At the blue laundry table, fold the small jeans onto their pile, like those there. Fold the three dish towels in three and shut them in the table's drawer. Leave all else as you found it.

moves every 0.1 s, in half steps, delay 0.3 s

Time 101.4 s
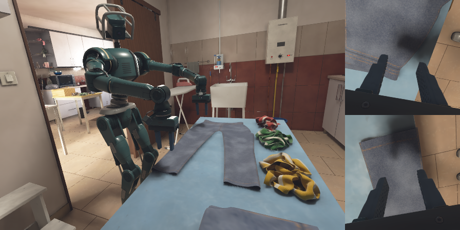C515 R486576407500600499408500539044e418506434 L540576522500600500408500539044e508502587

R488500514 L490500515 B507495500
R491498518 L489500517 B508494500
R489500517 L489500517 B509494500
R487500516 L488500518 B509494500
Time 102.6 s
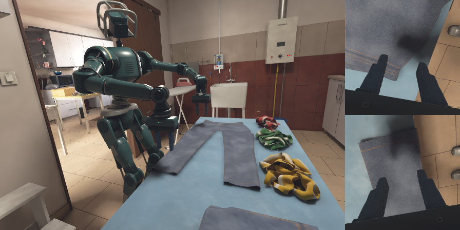C515 R486576407501600499408501539044e414505418 L540576522501600499408501539044e519502591

R484500525 L484500525 B513491500
R484500525 L481500526e501490527 B513491500
R482500527 L482500527 B513491500
R481500528 L482500527 B514491500
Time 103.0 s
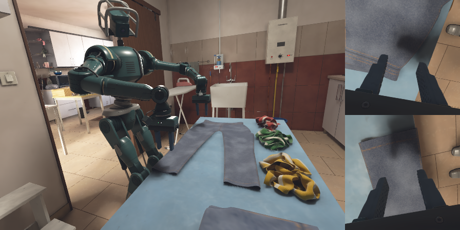C515 R486576407500600499408501539044e413505412 L540576522501600499408501539044e522501592

R480500527 L480502527501500503500 B514491500
R482500527502500501500 L481502528 B514491500
R481500528 L481500528 B514491500
R479500529 L480500530 B514490500
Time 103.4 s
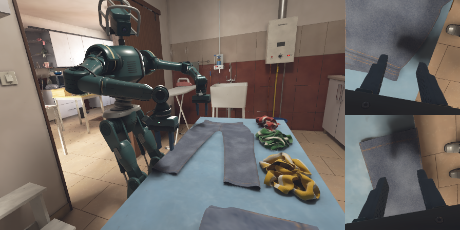C515 R486576407501600499408501539044e413504405 L540576522501600499408501539044e526500592

R481500528 L481502528 B514490500
R481500528 L480502527 B515490500
R480500527 L481500528 B515490500
R481500528 L483500530 B515490500
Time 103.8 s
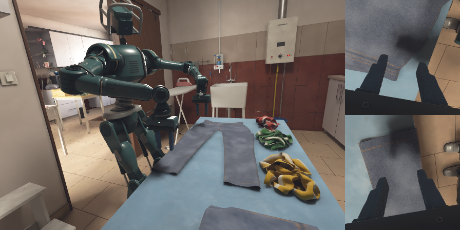C515 R486576407500600500408500539044e414504398 L540576522500600500408500539044e529500593

R481500528 L481500528 B514491500
R479500529 L479500529 B514491500
R481500528 L481500528 B514491500
R482500527 L481500528 B514490500
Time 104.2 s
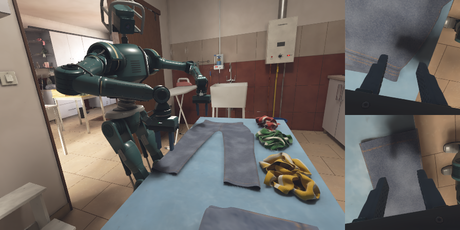C515 R487576406500600500408500539044e415503392 L540576522500600500408500539044e532499593

R482500527 L481502528 B514490500
R480500527 L481502526 B514491500
R480500527 L482500527 B513491500
R482500527 L482500527 B513491500
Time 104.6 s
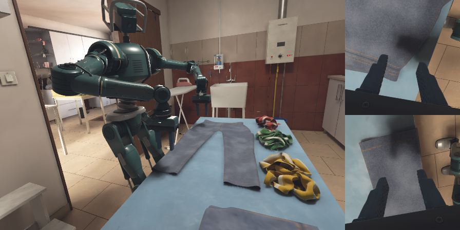C515 R486576406500600500408500539044e417503385 L540576522500600500408500539044e534499593

R484500525 L482500527 B513491500
R485500523 L484500525 B513492500
R484500525 L484500525 B512492500
R484500525 L485502523 B512492500
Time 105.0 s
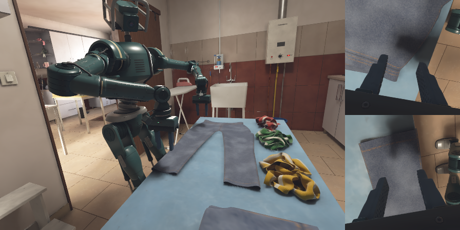C515 R486576406500600500408500539044e419503379 L540576522500600500408501539044e536499593

R483500522 L483500522e491492518 B512492500
R487500520 L484500521 B511493500
R486500522 L489500521 B510493500
R486500522 L486502522 B510493500
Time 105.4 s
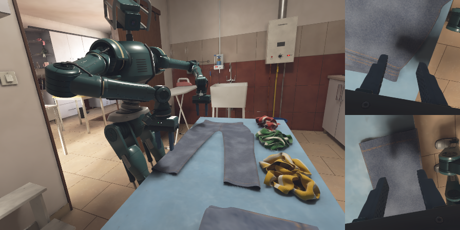C515 R486576406500600500408500539044e421503374 L540577522500600500408501539044e537498593

R485500519 L487500520 B510493500
R489500517 L487500516 B509494500
R489500517 L489500517 B509494500
R488500518 L488500518 B508495501
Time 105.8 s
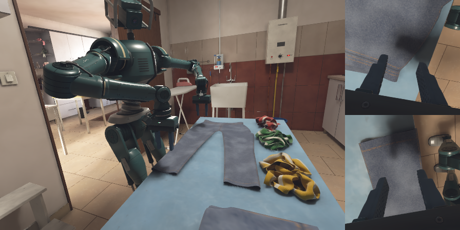C515 R486576406500600500408501539044e423503370 L540576522501600500408501539044e537497592

R490500515 L490500515 B507495500
R491500513 L491500513 B507495500
R491500513 L492500512 B507496500
R493500510 L492500512 B506496500
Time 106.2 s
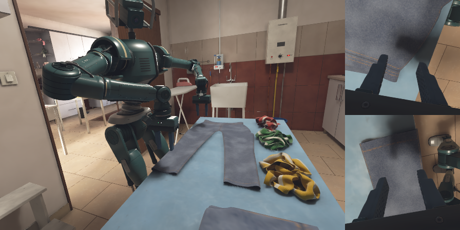C515 R487576406500600500408500539044e425503366 L540576522501600500408501539044e537496592

R493500510 L493500510 B505497500
R493500510 L493500507 B504497500
R495500508 L495500508 B504497500
R497500505 L496500507 B503498500
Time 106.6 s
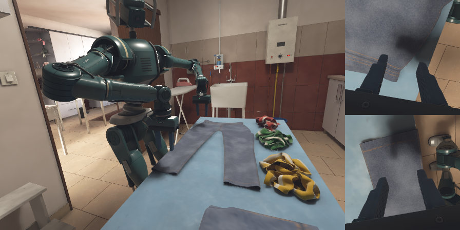C515 R487576406500600500408500539044e427504364 L540576522501600500408501539044e537496592

R498500503 L497500505 B502499500
R497500505 B502499500
L498500503
hold
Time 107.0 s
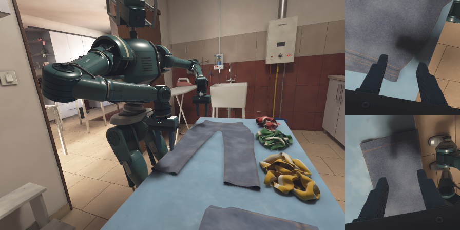C515 R487576406500600500408500539044e428504363 L540576522501600500408501539044e537496592

hold
hold
hold
E501501
